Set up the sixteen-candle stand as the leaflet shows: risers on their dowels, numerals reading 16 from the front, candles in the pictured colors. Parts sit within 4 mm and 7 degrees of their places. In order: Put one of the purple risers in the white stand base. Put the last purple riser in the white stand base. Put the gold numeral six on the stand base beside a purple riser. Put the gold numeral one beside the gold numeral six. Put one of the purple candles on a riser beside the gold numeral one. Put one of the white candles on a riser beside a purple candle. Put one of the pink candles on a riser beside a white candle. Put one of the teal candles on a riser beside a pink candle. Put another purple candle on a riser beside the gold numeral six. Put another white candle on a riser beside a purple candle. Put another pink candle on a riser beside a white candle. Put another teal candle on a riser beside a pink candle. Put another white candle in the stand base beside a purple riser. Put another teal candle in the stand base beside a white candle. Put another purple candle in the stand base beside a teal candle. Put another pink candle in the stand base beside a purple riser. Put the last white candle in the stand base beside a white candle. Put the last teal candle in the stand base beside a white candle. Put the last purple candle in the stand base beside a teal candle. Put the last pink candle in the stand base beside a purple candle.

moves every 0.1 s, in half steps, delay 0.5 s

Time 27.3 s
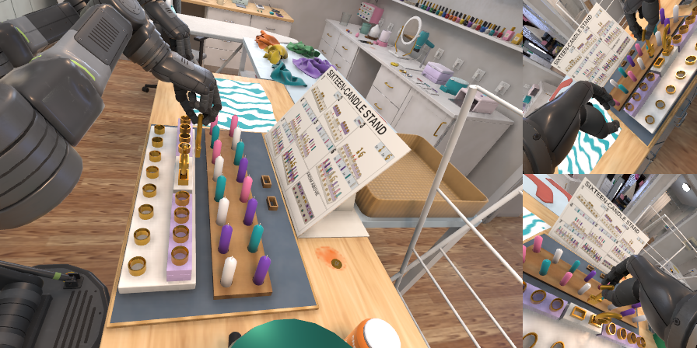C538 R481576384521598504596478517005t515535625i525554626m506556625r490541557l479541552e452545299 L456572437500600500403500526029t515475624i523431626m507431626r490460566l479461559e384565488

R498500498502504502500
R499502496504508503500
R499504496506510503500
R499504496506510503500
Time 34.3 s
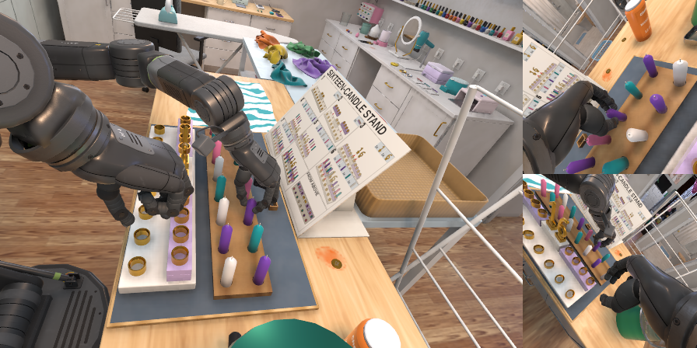C538 R478572313500600500582500558029t515525624i524569625m507569625r490540566l479539559e428563239 L517604357500600500403500526013t515469624i524441626m506441625r490460563l479461556e439568421

L427448573
L420466578r500499498l500499498
L415476583
L413478581e451496597
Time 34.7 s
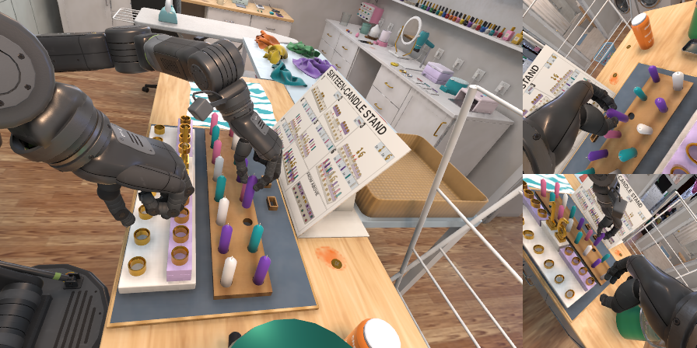C538 R478572313500600500582500558029t515525624i524569625m507569625r490540566l479539559e428563239 L513589360500600500403500526012t515468624i524441625m506441625r490460560l479461555e437561422

L413480581t501486496r499499499l500499499e449498589
L415484581e445502584
L423502574e444512578
L432522566m500507497r500498499l500499500
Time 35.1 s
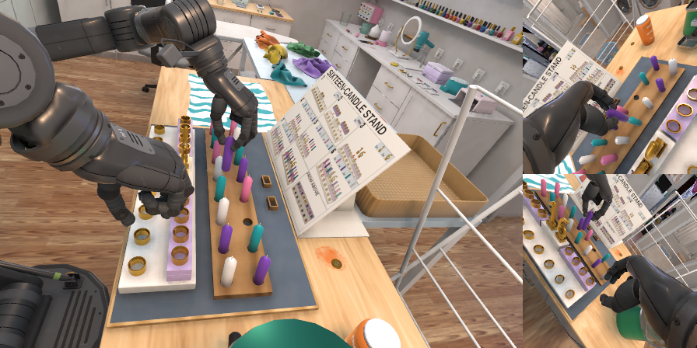C538 R478572314500600500582500558029t515525624i524569625m507569625r490540566l479539559e428563239 L496579377501600500403501526012t515468624i523441625m506441625r490459557l479460552e429556445

L456538543
L479540519
L493526503
hold
